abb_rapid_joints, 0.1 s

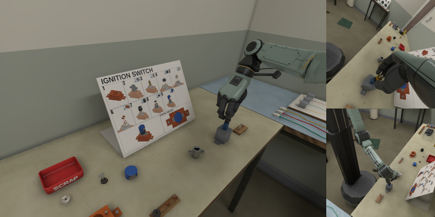R joints 27 32 54 30 -101 -114, 586 -154 128, -1 -6 -100, 2 100 -6, 19, tips 19 38 148, 31 75 150, 8 76 150, -14 51 70. Torso joints 834. Base. Camera 320 458 508, 63 -58 -52, -65 -76 7
MoveAbsJ [26.6,32.2,53.8,30.3,-100.5,-113.6], vmax, fine, tool0;
g_MoveTo 19.0;
Set_thumb [18.9,37.5,148.3];
Set_index [31.2,75.3,149.6];
Set_middle [8.3,75.9,150.3];
Set_ring [-13.5,50.7,70.0];
Set_torso [834.3];
Set_base [0.0,0.0,0.0];

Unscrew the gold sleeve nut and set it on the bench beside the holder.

MoveAbsJ [28.5,25.2,65.6,33.7,-94.0,-94.7], vmax, fine, tool0;
g_MoveTo 20.9;
Set_thumb [19.4,36.0,148.3];
Set_index [31.2,75.8,149.6];
Set_middle [8.3,76.1,150.3];
Set_ring [-13.5,49.5,76.2];
